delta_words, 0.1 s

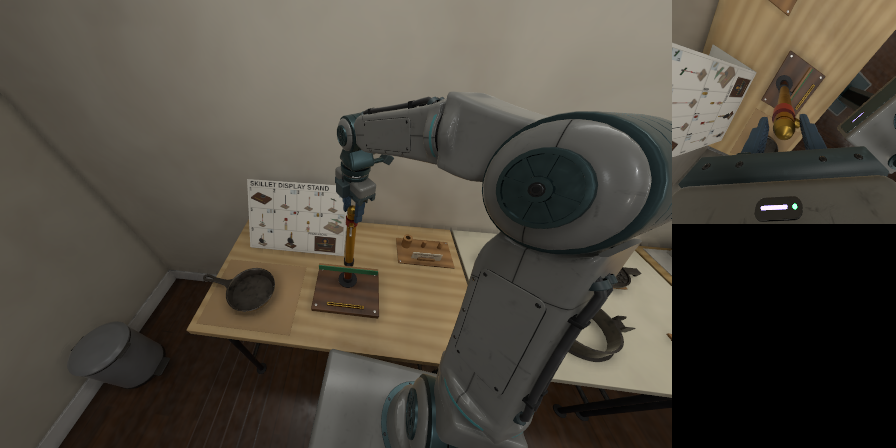R 46 419 455, 0 100 0, 52 0 -86, 44. Base. Camera 792, 0 71 70, 100 0 0

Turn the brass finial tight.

R right 0 ccw 29 B500500500
